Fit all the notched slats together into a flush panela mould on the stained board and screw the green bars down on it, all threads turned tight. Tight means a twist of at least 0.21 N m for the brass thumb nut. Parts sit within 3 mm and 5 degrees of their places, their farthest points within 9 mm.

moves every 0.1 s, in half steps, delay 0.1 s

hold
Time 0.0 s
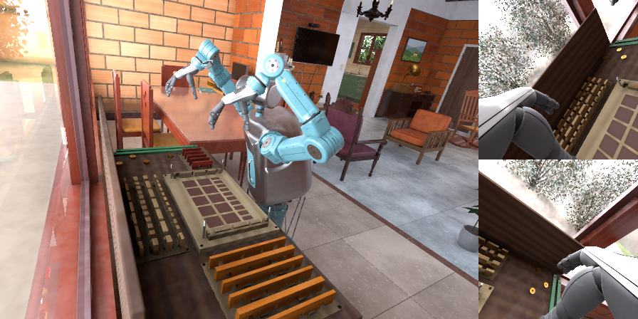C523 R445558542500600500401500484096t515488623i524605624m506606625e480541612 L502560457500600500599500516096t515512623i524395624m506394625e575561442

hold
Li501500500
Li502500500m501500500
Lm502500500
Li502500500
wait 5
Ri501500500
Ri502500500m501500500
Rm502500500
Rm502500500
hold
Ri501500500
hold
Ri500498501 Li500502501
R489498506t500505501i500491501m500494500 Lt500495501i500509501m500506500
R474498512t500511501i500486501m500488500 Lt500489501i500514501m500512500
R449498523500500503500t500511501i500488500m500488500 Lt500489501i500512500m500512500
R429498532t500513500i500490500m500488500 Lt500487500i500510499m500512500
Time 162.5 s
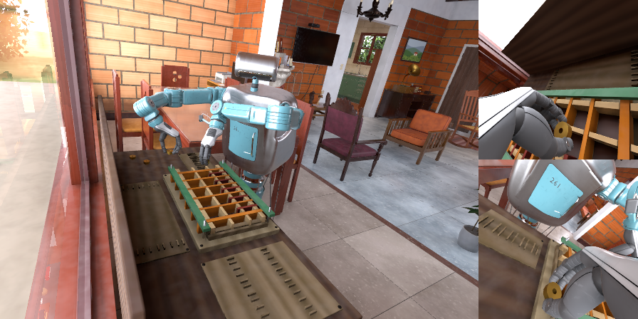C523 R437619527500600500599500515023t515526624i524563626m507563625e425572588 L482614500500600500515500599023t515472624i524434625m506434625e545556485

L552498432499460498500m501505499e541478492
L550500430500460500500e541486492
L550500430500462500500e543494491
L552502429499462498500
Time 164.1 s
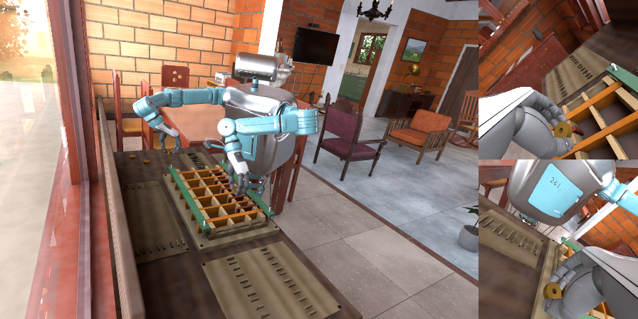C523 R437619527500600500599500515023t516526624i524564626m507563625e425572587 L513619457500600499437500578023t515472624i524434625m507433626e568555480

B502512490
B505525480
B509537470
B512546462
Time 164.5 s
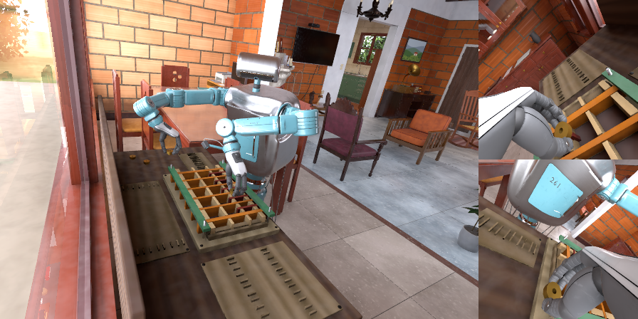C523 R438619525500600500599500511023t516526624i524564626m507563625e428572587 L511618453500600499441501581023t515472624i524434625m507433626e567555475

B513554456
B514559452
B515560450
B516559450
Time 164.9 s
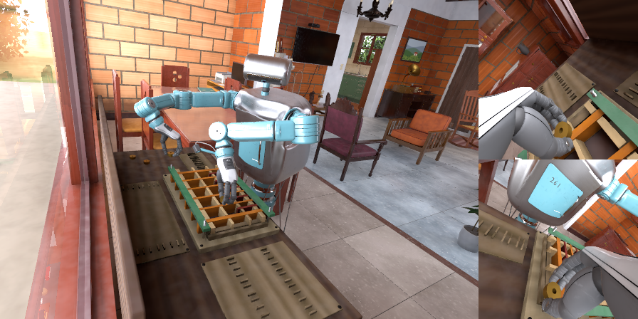C523 R440619520500600500600500497023t516526624i524564626m507563625e438572582 L503619438500600499452501588023t515472624i524434625m507433626e561555454

B515555453
B512549459
B509540467
B507530475
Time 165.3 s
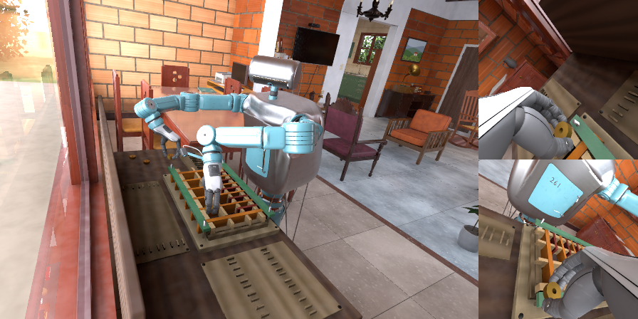C523 R441619514500600500599500483023t516526624i524564626m507563625e448572576 L492619425500600500465500594023t515472624i524434625m507433626e552555432

B504518485
hold
hold
hold
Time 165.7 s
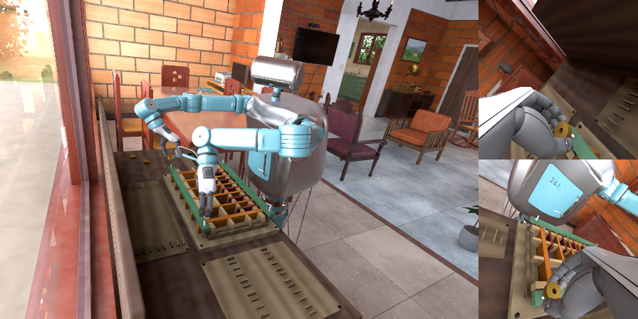C523 R441619513500600500598500480023t516526624i524564626m507563625e451572574 L489619421500600500469500595023t515472624i524434625m507433626e548555424

R500500500
hold
hold
hold
hold
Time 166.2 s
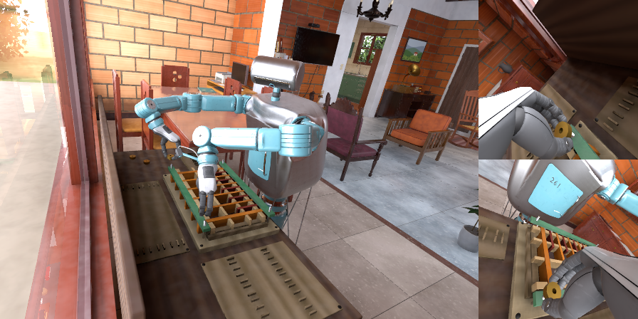C523 R441619513500600500598500480023t516526624i524564626m507563625e451572574 L489619422500600499468501595023t515472624i524434625m507433626e548555424

R502504496 L503504498499500498500
R505506494 L505506494
R507508492 L505508494500500497500t502490498m499506498
R505508494 L505508494500500497500
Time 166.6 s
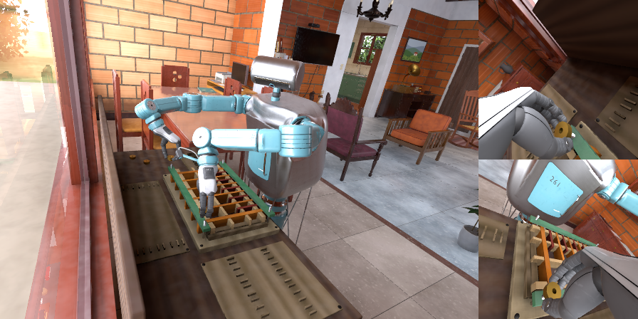C523 R442620512500600500598500480023t516526624i524564626m507563625e451572573 L489620421501600499469501595023t515472624i524434625m507433626e548555424

R505508494 L506508495498500497500
R505508494 L505508494498498497500
R505508494502498499500 L504508495
R505508494 L504508495500500497500
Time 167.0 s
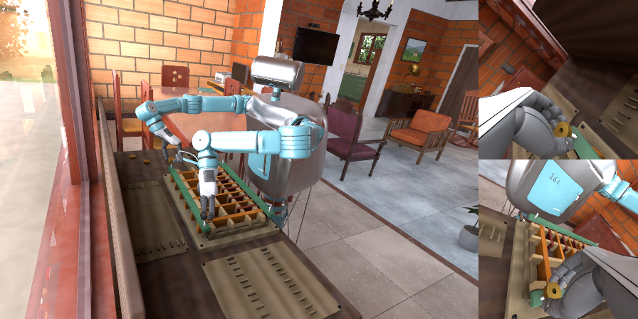C523 R443621511500600500598500480023t516526624i524564626m507563625e452573573 L490621419503600498468503595023t516472625i524434625m506434626e548556424

R502508496 L503510498
R500510500 L502512499
R500512500 L500512500
R500512500 L500510500
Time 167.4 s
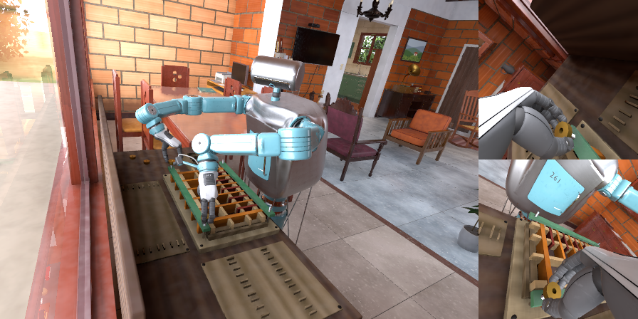C523 R443624510501600501598500481023t516526624i524564626m507563625e453574571 L491624419504600498468503595023t516472625i524434625m506434626e548557424

R500510500i498494498 L500510500
R500510500 L500510500
R500510500 L500510500
R500510500 L500510500
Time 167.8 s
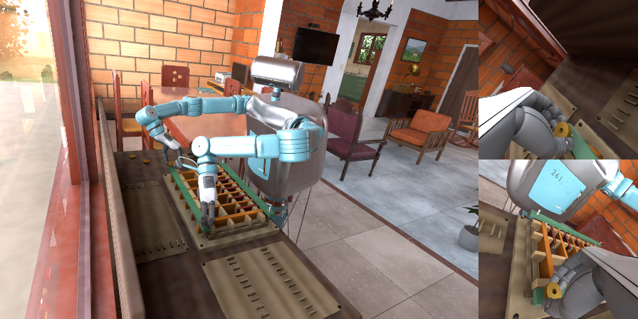C523 R443626510501600501598500481023t516526624i523563625m507563625e453575571 L491626419504600498468503595023t516472625i524434625m506434626e547558424

hold
Lt500489497m500505498
hold
hold
R500500500500508500500 L500500500500508500500
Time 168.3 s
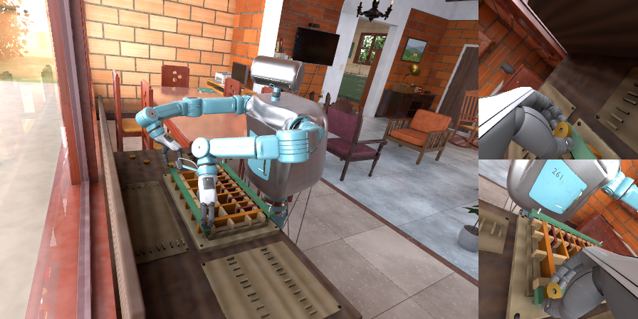C523 R443627510501600501598500481023t516526624i523564625m507563625e453576571 L491627419504600498468503595023t515472624i524434625m506434625e547559424

R500500500500520500500 L500500500500518500500
R500500500500538500500 L500500500498538501500
R499500498500558500500e480500570 L502500499498558501500e546490485
R497500500498582501500 L502500499500582500500
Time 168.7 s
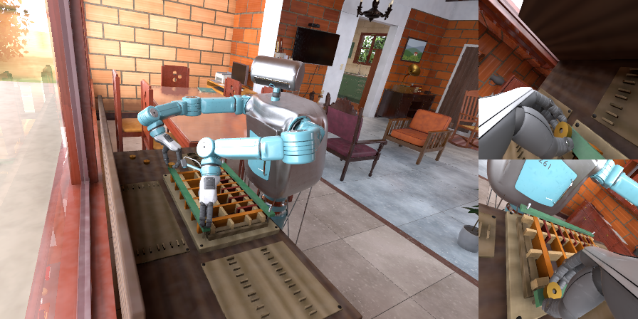C523 R443627510500600501592500461023t516526624i523563625m507563625e451577576 L491627419503600497488503599023t515472624i524434625m506434625e550559422

R497502500498600501500 L502502499500600500500
R497502500500606500500e489482600 L502500499500606500500e607510480
R497500500499604498500e496458582 L502500499500604500500
R497500502499596498500 L502500499500594500500
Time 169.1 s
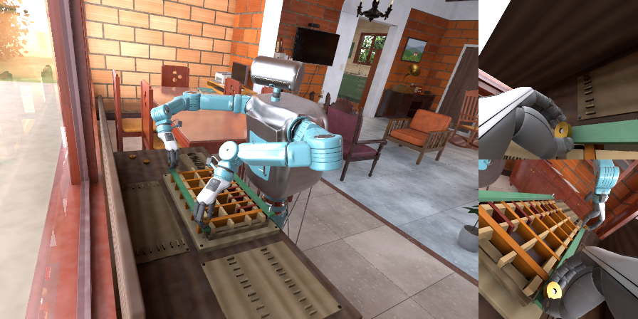C523 R443627510500600501544501410023t516526624i523564625m507563625e447575596 L491627419501600496556503583023t516472624i524434625m506434625e568559418

R497502502500584500500t500510498i499495499 L502500499500584500500
R498502501500576500500e504452515 L500502497500578500500
R500502503500572500500e504452502 L500502497501574502500
R500502503499572498500 L500500497501570502500
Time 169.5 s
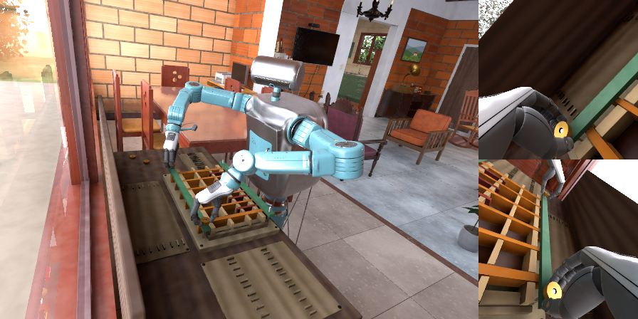C523 R443627510500600500485501401023t515526624i523564626m507564625e448565604 L491627419499600496593502536023t516472624i524434625m506434625e583562417

R498502501500570500500 L500500497500568500500
R498502501500570500500 L500500497500568500500
R498502501500570500500e499498466 L500500497498568501500t499490497e490524497
R498500501500570500500 L499500498498570501500
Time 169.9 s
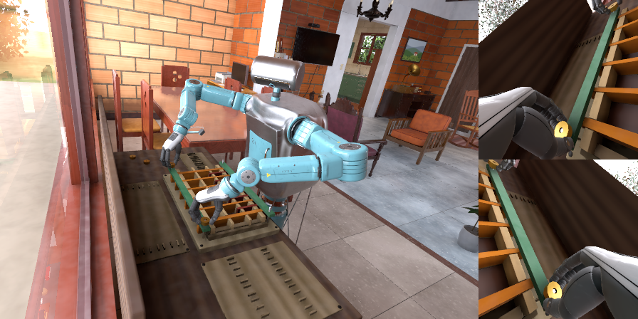C523 R443627510501600499439500421023t515526624i523564626m507564625e448561602 L491627419497600497599503487023t516472624i524434625m506434625e586563417

R498502501500576500500 L500502497500576500500e465526496
R498502501500588500500 L499500498500586500500
R500502500500596500500e511502414 L499500498500596500500
R501502502502604499500 L497502500500606500500
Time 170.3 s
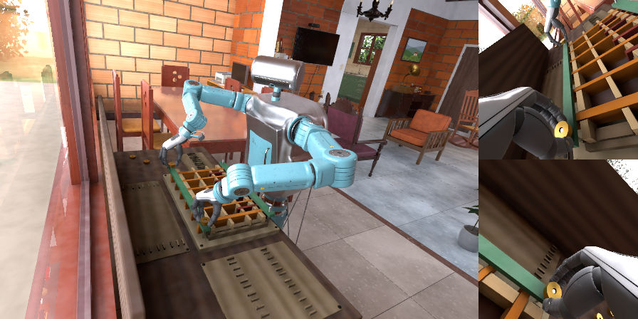C523 R443627510500600499405500469023t515526624i523564626m507564625e448561590 L491627419495600499576503435023t516471624i524434625m506434625e580568416

R500500503502608499500 L497502500500610500500
R501502502501610502500e527522413 L497500500499612498500e373506527
R501502502501602502500e532504419 L498500501499606498500t498491498i499506498
R501502502501586502500e531492435 L498500501499588498500
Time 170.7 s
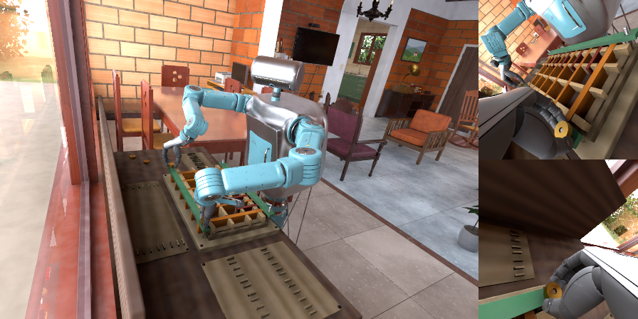C523 R443627510500600499411500545023t515526624i523564626m507564625e452564572 L491627418496600503507503400023t516471624i524434625m506434625e557571419

R503500500500566500500e525488454 L498500501499568498500
R501500502500544500500 L498500501498546497500
R500500500500526500500e511492482 L501500502498528497500
L501500502499514498500
